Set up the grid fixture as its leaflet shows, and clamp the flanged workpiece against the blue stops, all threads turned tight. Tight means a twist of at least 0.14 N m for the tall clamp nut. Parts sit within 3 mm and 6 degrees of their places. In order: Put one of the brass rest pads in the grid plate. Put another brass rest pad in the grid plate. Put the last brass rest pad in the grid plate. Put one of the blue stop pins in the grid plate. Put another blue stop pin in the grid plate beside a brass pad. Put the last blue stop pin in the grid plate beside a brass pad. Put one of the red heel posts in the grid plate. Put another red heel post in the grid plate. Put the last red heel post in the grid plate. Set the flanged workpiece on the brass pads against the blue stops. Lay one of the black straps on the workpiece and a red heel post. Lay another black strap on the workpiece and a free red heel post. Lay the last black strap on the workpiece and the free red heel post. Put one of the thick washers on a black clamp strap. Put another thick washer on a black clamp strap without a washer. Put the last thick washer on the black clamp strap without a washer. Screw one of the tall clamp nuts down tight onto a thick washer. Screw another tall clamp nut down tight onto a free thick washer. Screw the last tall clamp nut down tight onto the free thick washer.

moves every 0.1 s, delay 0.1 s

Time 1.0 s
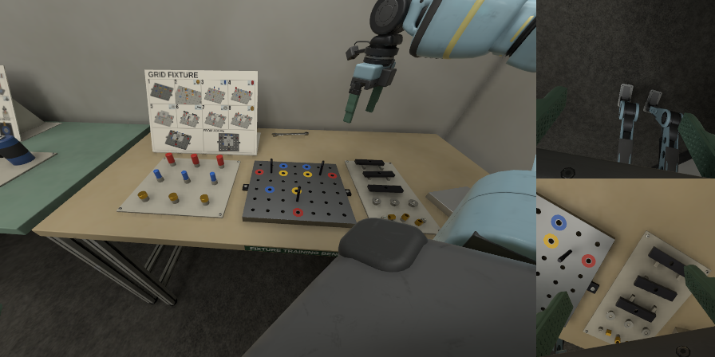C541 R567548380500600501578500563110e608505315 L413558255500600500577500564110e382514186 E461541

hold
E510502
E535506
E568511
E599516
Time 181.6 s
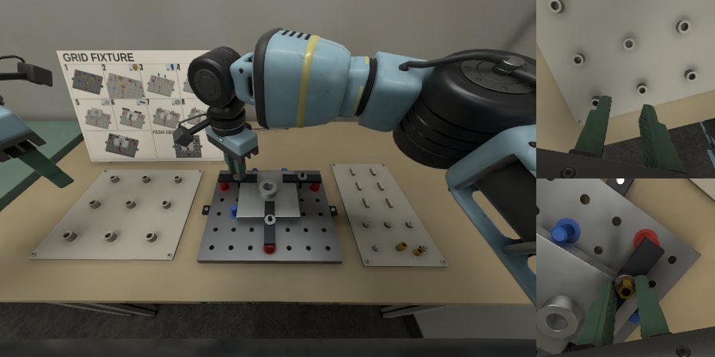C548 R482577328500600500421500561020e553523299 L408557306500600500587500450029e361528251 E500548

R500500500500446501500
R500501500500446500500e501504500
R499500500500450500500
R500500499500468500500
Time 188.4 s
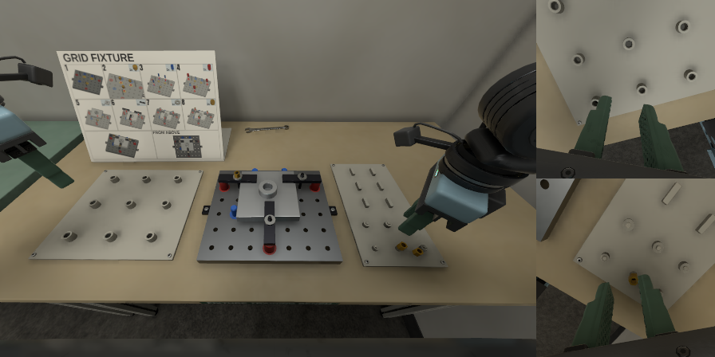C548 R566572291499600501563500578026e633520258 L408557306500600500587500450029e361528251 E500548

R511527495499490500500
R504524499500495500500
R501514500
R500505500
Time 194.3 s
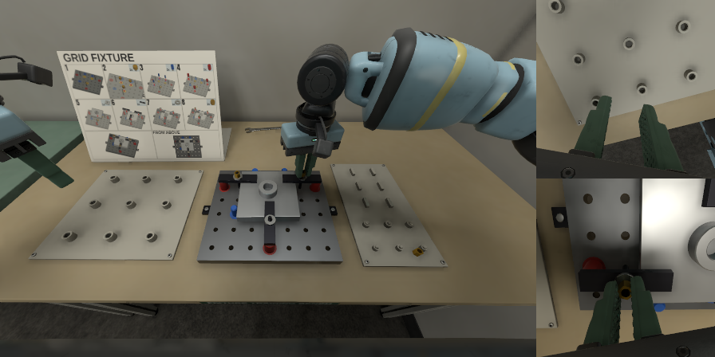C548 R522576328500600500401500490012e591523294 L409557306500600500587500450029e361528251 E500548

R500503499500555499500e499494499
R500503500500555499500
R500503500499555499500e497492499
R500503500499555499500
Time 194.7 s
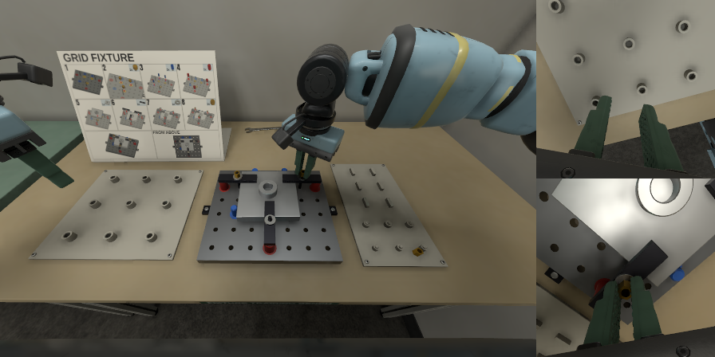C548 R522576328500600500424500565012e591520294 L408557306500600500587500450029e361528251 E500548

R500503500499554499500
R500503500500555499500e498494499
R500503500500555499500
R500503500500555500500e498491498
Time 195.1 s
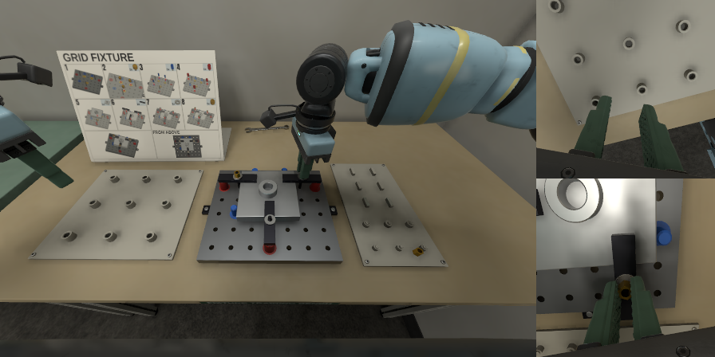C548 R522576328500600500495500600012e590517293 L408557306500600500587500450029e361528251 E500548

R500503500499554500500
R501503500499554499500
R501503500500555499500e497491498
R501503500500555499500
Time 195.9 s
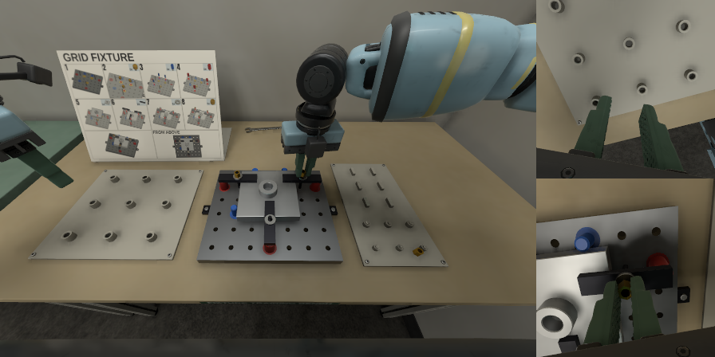C548 R522576328500600500600500500012e589510292 L408557306500600500587500450029e361528251 E500548

R501503500500555499500
R502503500500555499500e495488496
R502503500499555499500
R502503500499554499500e494488496
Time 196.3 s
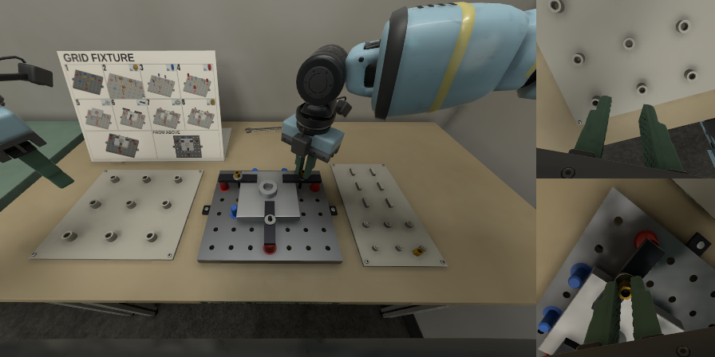C548 R522576328499600500568501427012e587505290 L408557306500600500587500450029e361528251 E500548

R502503500500555499500
R502503500500552499500
R502503500499532499500
R502503500500512499500
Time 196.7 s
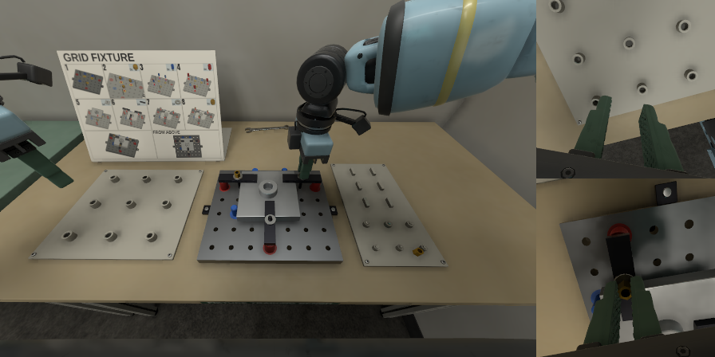C548 R522576328499600500490500400012e585500288 L409557306500600500587500450029e361528251 E500548

hold
hold
R502503500499500499510
R502503500499499499508
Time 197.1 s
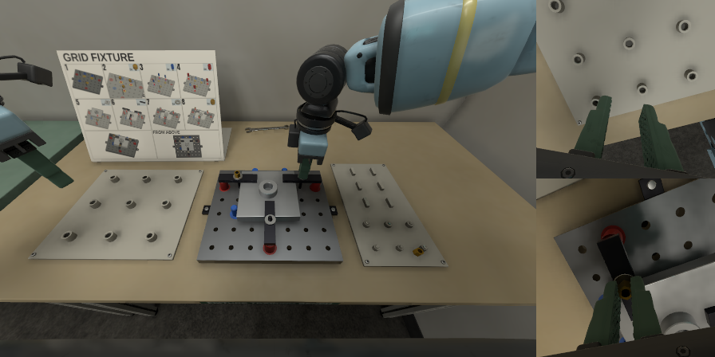C548 R522576328499600500485500401013e585500288 L409557306500600500587500450029e361528251 E500548

hold
hold
hold
R499500500
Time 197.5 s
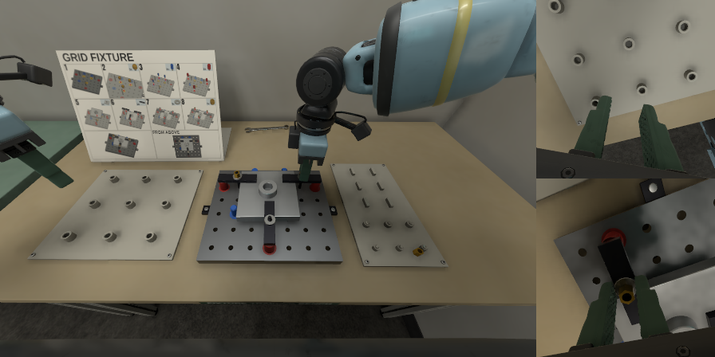C548 R522577328500600499486500401020e584500288 L408557306500600500587500450029e361528251 E500548

R499500500500497500500
R499500500500478500500e501502501
R500499500500458501500
R500499500500448501500e507511503
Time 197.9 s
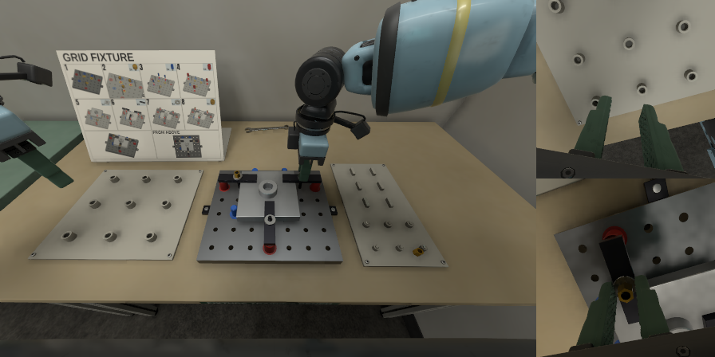C548 R522577328500600500500500400020e584501289 L408557306500600500587500450029e361528251 E500548

R500501500500446501500
R500500500500445500500e505512504
R500499500500446500500
R500500500500446501500e504509503
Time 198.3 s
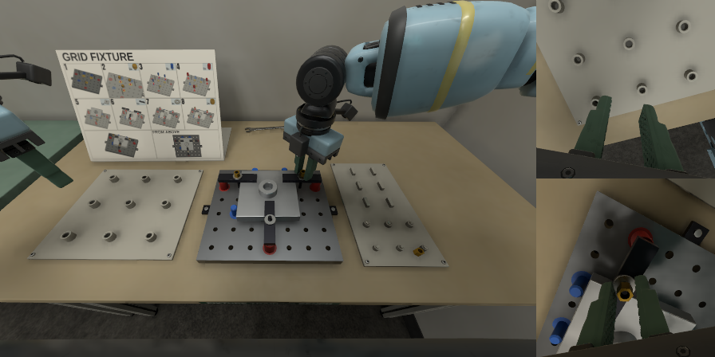C548 R522576328500600500578500437020e588507291 L408557306500600500587500450029e361528251 E500548

R500501500500447501500
R500500500500447501500e503508502
R500500500500446500500
R500499500500445500500
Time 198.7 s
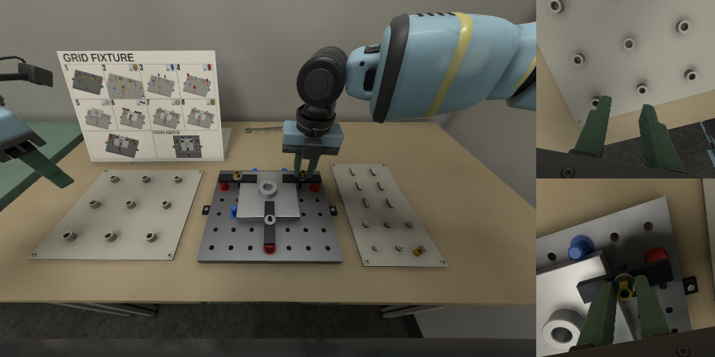C548 R522577328500600500600500501020e589510291 L408557306500600500587500450029e361528251 E500548

R500500500500446500500e502507502
R500500500500446501500
R499500500500446501500
R500500500500446500500e501508502
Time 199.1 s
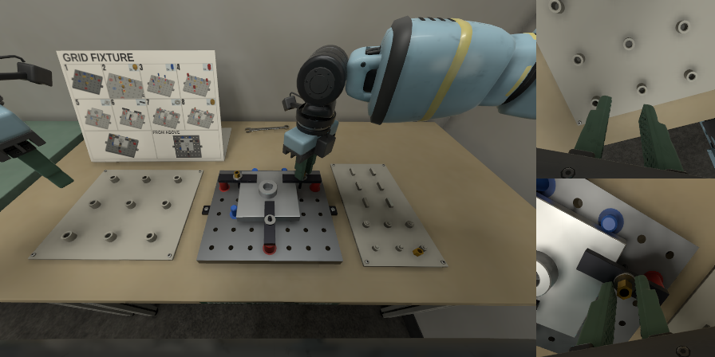C548 R522576328500600500568500573020e590514292 L409557306500600500587500450029e361528251 E500548

R500500500500446500500
R500499500500446500500e501505501
R500500500500446501500
R500500500500446501500
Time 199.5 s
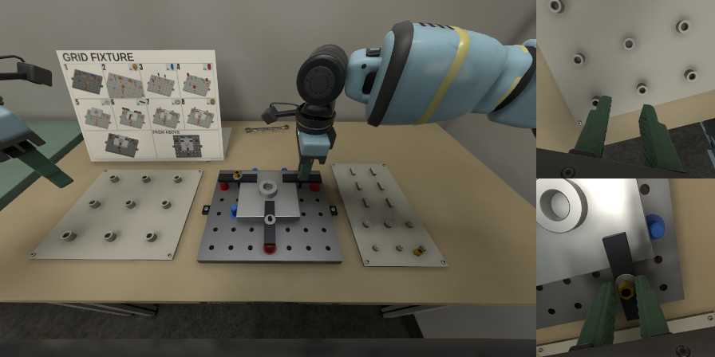C548 R522576328500600500494500600020e590517293 L408557306500600500587500450029e361528251 E500548

R500500500500446500500e502507501
R500500500500446500500
R500500500500447501500e500504501
R500500500500446501500
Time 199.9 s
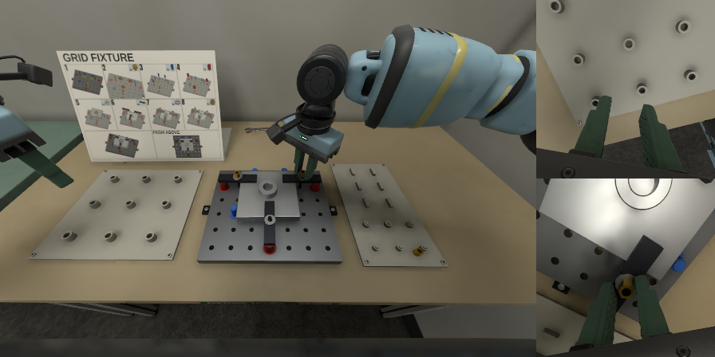C548 R522576328500600500424500565020e591521294 L409557306500600500587500450029e361528251 E500548

R500499500501446501500e500504501
R500500500500446500500
R500500500500450500500e500505501
R499500500500468500500
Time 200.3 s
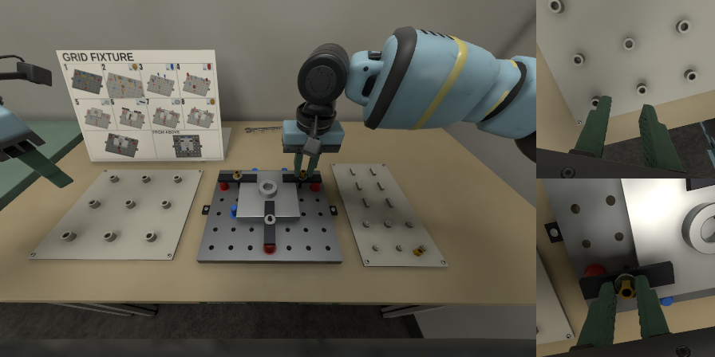C548 R522576328500600500401500490020e591523294 L408557306500600500587500450029e361528251 E500548

R500500500
hold
hold
R500500500500500501480
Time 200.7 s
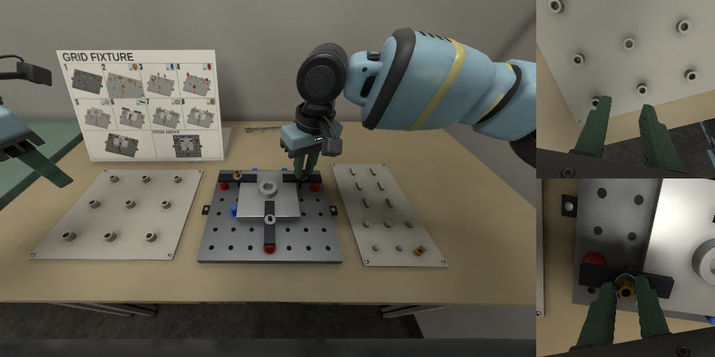C548 R522576328500600500407500463020e591524295 L408557306500600500587500450029e361528251 E500548

hold
R500500500500500500500
hold
R500500500500512500500
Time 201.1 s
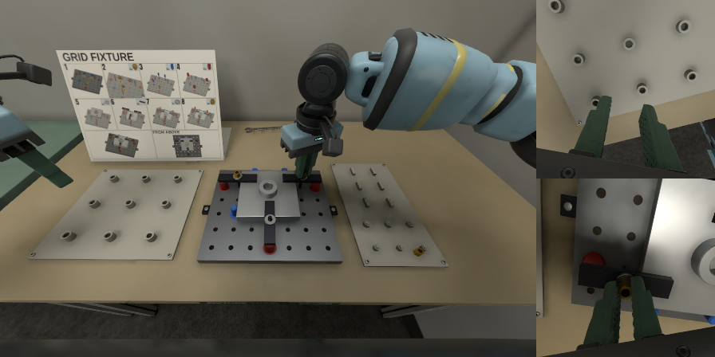C548 R522576328500600500407500462012e591524295 L408557306500600500587500450029e361528251 E500548

R500500500500534499500e499494499
R500500500500549499500
R501500500500553499500
R501500500500553499500e499493499
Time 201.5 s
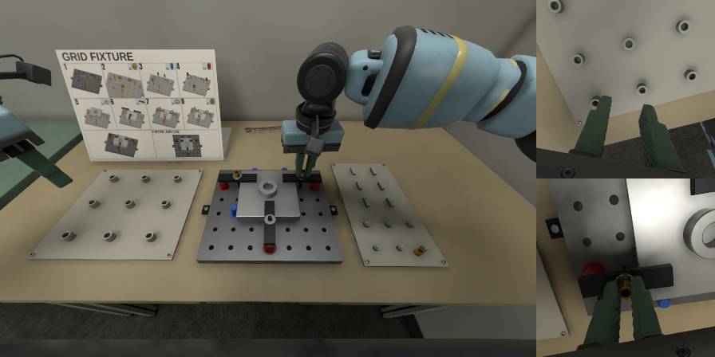C548 R522576328500600500400500504012e591522294 L408557306500600500587500450029e361528251 E500548

R501500500500554499500
R501500500500554499500e500492498
R501500500500555499500
R501500500500554499500e497492499
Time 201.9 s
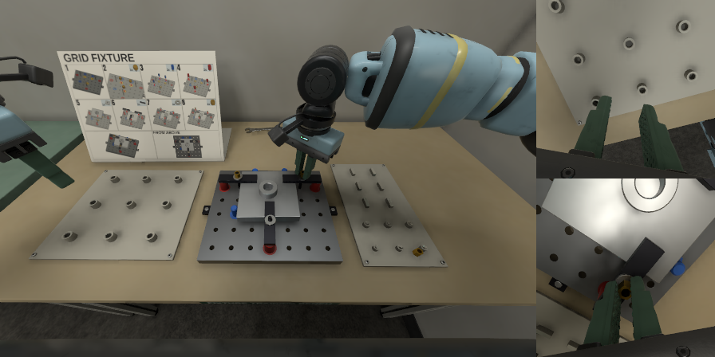C548 R522576328499600500433499575012e591520294 L408557306500600500587500450029e361528251 E500548

R501500500499554499500
R501500500499554499500e499492498
R501500500499554499500
R501501500500554499500e498491498
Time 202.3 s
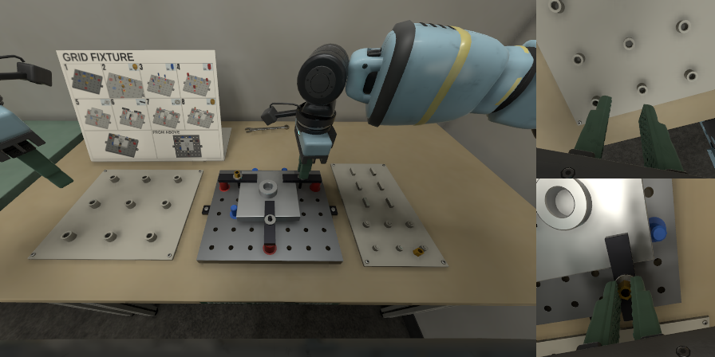C548 R522576328499600500508500600012e591517293 L408557306500600500587500450029e361528251 E500548

R501501500500555499500
R501501500499554499500e497491498
R501501500499554499500
R501501499499555499500e498490497
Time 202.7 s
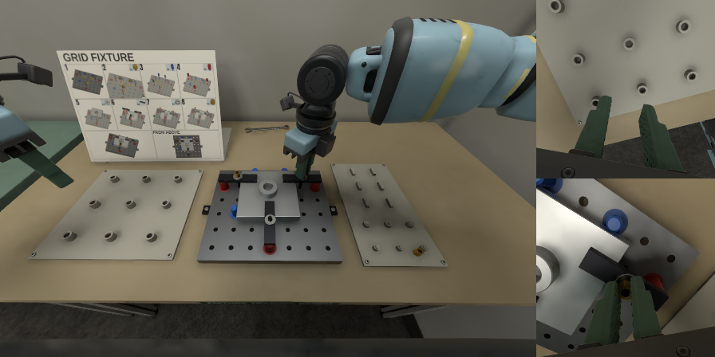C548 R522576328499600500577500564012e590514292 L409557306500600500587500450029e361528251 E500548

R501501499500554499500
R501501499500554499500e495490498
R501501499499554499500
R501501499499554499500e495489497
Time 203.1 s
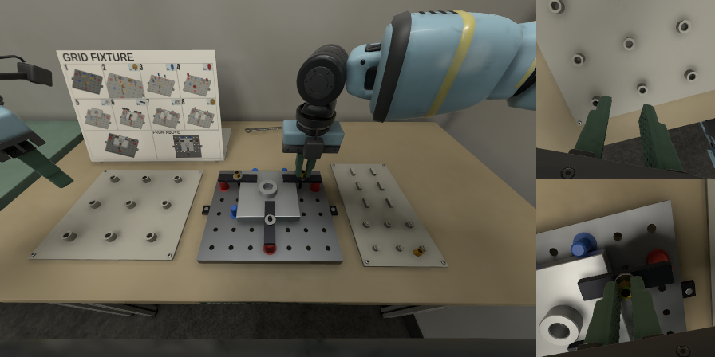C548 R522576328500600500599500488012e589509291 L408557306500600500587500450029e361528251 E500548

R501501499499554499500
R501501499500554499500
R501501500500554499500e494488496
R501501500499554499500
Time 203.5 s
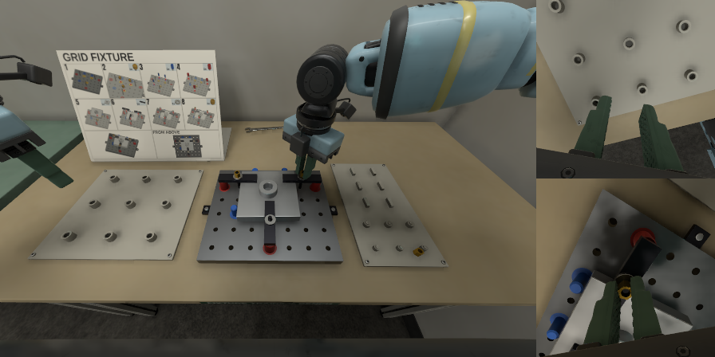C548 R522576328499600500560501420012e587505290 L408557306500600500587500450029e361528251 E500548

R501501500499554499500e492487496
R501501500500542499500
R501501500500520499500
R501501500500506499500
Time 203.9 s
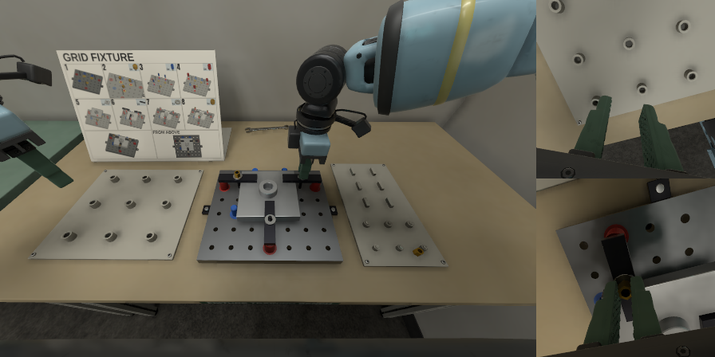C548 R522576328499600500491500400012e585500288 L409557306500600500587500450029e361528251 E500548

hold
hold
R501501500500499500510
R501501500500499500508
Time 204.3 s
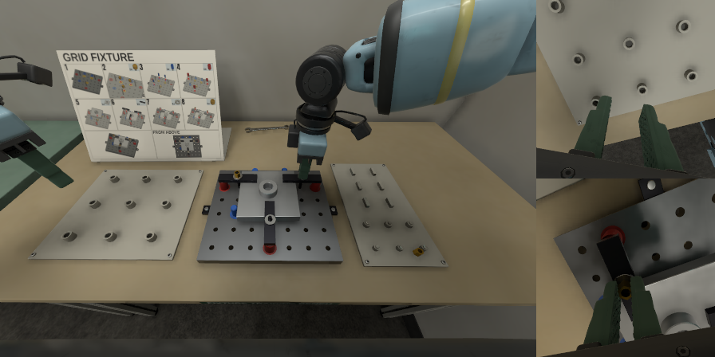C548 R522576328500600500485500401012e584500288 L409557306500600500587500450029e361528251 E500548

hold
hold
R499500500500488500500
R499500500500467500500
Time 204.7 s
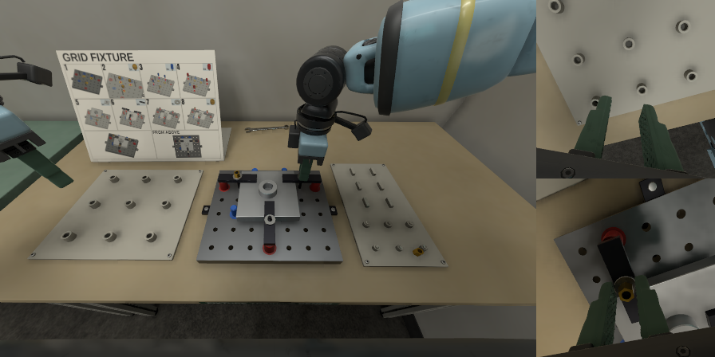C548 R522576328500600500486500401020e584500288 L408557306500600500587500450029e361528251 E500548

R500500500500452500500e504510504
R500499500500447500500
R500499500500446500500e504511504
R500500500500445501500
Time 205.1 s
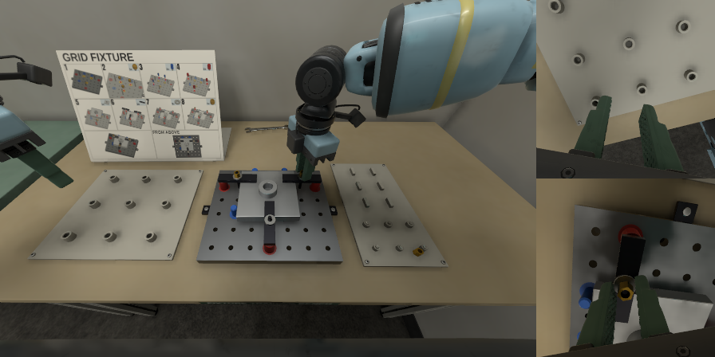C548 R522576328500600500546500411020e586504290 L408557306500600500587500450029e361528251 E500548

R500500500500445501500e505510503
R500500500500446500500
R500500500500446500500
R500501500500446500500e503511503
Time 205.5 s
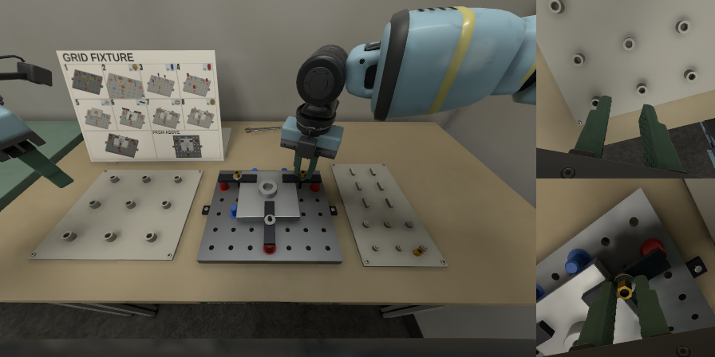C548 R522576328500600500596500472020e588509291 L408557306500600500587500450029e361528251 E500548

R500500500500446501500
R500500500499446500500e502508502
R500500500500446500500
R499500500500446500500e501507502
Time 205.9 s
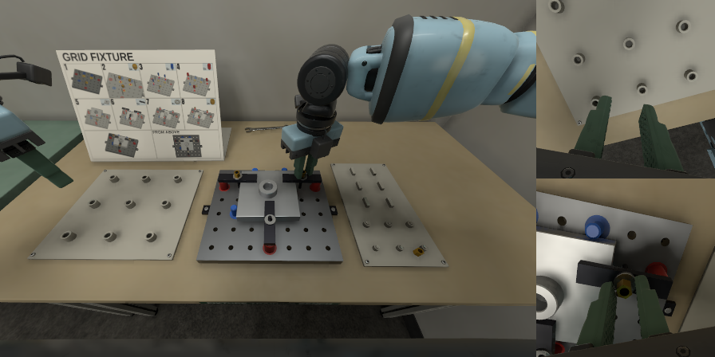C548 R522576328500600500587500549020e590513292 L408557306500600500587500450029e361528251 E500548

R500500500500446501500
R500500500500445501500e502506501
R500501500500446500500
R500500500500446500500
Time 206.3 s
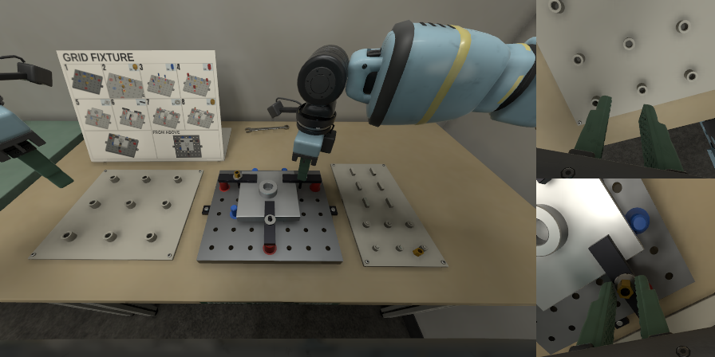C548 R522576328500600500525500597020e591517293 L408557306500600500587500450029e361528251 E500548

R500500500500445500500e501505501
R500500500500446501500
R499500500500446501500
R500500500500446500500e501506501
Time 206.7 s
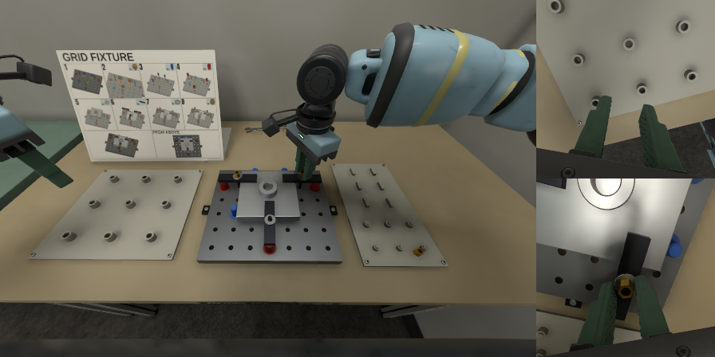C548 R522576328500600500447500585020e591519294 L408557306500600500587500450029e361528251 E500548

R501500501500447500500
R500500500500446501500e500504501
R500500500500446501500
R500500500501446501500
